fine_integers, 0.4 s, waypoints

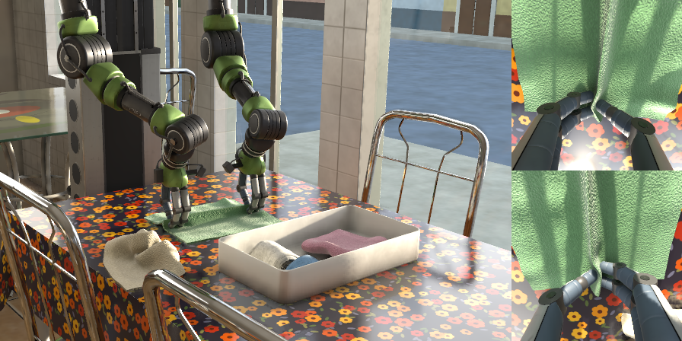R 372 -73 802, 2 0 -100, 100 2 2, 1, tips 0 -7 145, 12 12 146, -12 10 146. L 373 149 801, 2 0 -100, -100 -1 -2, 1, tips 0 7 144, 12 -12 147, -12 -10 145. Base. Camera 1882 -880 1391, -79 55 -26, 57 82 2
37239,-7338,80204,21945,22310,180,82,0,-703,14478,1151,1192,14610,-1152,987,14603,37268,14889,80085,-22284,22024,-207,91,0,682,14424,1151,-1243,14675,-1151,-994,14532,0,0,0

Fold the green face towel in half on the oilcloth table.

37429,-7474,84787,21093,21437,1889,0,0,1934,12859,1151,-744,13718,-1151,-964,13669,37530,14934,84798,-21481,21129,-1808,0,0,-1753,12966,1151,1011,13624,-1152,831,13694,12,4,-1
